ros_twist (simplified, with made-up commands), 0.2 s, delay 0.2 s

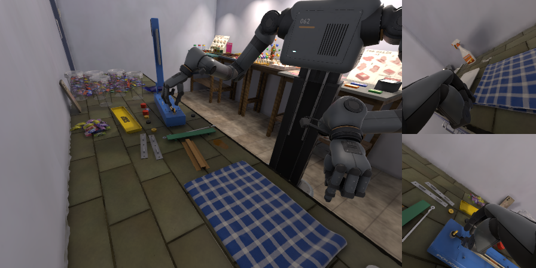R 543 -403 97, 6 -1 -100, 91 -42 6, 14, tips 16 31 124, 25 62 125, 6 62 124, -13 40 66. L 599 253 71, 30 15 -94, -85 -40 -34, 0, tips 24 -44 81, 24 -47 124, 6 -44 75, -13 -41 67. Base. Camera 1031 228 395, -64 -59 -50, -69 72 4

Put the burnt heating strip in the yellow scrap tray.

right_twist: {linear: {x: 0.000, y: -0.002, z: -0.031}, angular: {x: 0.00, y: 0.00, z: 0.00}}
right_gripper: {position: 0.015}
right_thumb: {thumb_x: 0.000, thumb_y: 0.000, thumb_z: 0.000}
right_index: {index_x: 0.000, index_y: 0.000, index_z: 0.000}
right_middle: {middle_x: 0.000, middle_y: 0.000, middle_z: 0.000}
right_ring: {ring_x: 0.000, ring_y: 0.000, ring_z: 0.000}
left_twist: {linear: {x: 0.000, y: 0.000, z: 0.000}, angular: {x: 0.00, y: 0.00, z: 0.00}}
left_gripper: {position: 0.000}
left_thumb: {thumb_x: 0.000, thumb_y: 0.000, thumb_z: 0.000}
left_index: {index_x: 0.000, index_y: 0.000, index_z: 0.000}
left_middle: {middle_x: 0.000, middle_y: 0.000, middle_z: 0.000}
left_ring: {ring_x: 0.000, ring_y: 0.000, ring_z: 0.000}
cmd_vel: {linear: {x: 0.000, y: 0.000}, angular: {z: 0.00}}
